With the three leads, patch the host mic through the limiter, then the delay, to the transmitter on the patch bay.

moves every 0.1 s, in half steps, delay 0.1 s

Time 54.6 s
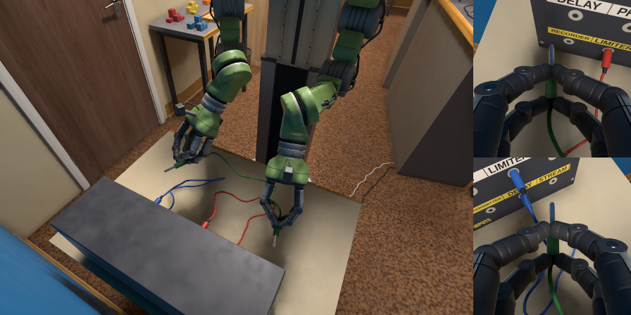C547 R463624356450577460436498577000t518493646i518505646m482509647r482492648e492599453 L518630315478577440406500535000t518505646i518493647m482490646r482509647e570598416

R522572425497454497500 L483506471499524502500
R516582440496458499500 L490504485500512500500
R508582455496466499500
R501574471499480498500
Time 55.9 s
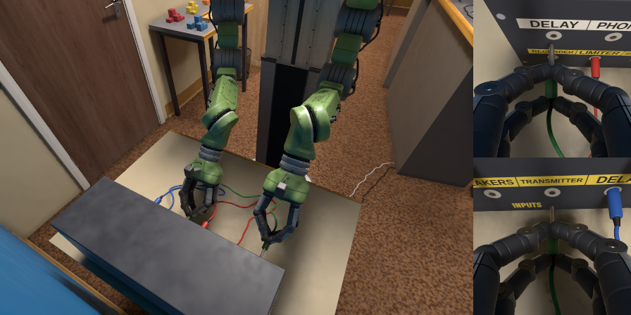C547 R467649336470577444412500548000t518493646i518505646m482509647r482492648e490601448 L514631310470577444412500548000t518505646i518493647m482490646r482509647e569598412

R499500502
hold
hold
hold
R499484502
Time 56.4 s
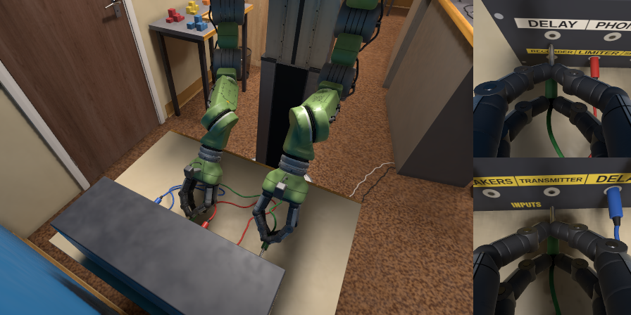C547 R467649336470577444412500548000t518493646i518505646m482509647r482492648e490601448 L514632310470577444412500548000t518505646i518493647m482490646r482509647e569598412

R499472502
R499476498 L497494497
R498492493 L494494492499502502500
R494498490 L492494490
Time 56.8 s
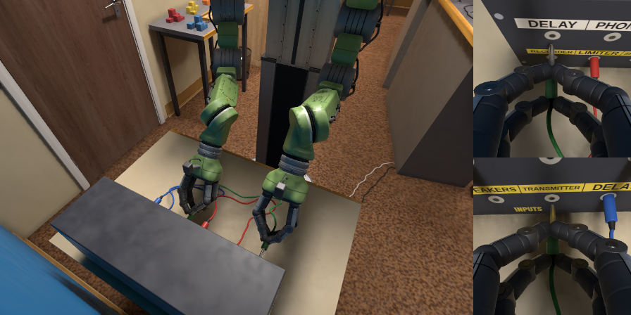C547 R467645336470577444412500548000t518493646i518505646m482509647r482492648e490600448 L514631310470577444412500548000t518505646i518493647m482490646r482509647e569598412

R494498490 L494498490
R494498490 L494498490
R494498492 L494498490
R495498495 L495496495
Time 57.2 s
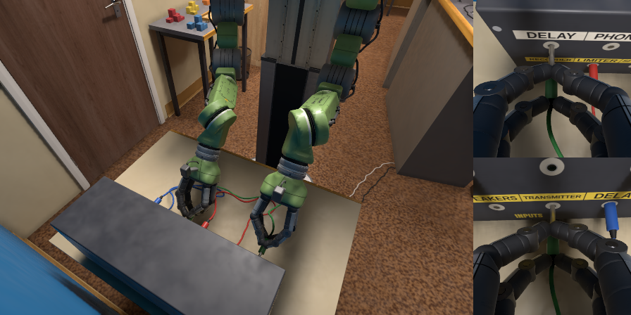C547 R465645333470577444412500548000t518493646i518505646m482509647r482492648e489599445 L512631307469577445413499549000t518505646i518493647m482490646r482509647e567597409

hold
hold
hold
hold
hold
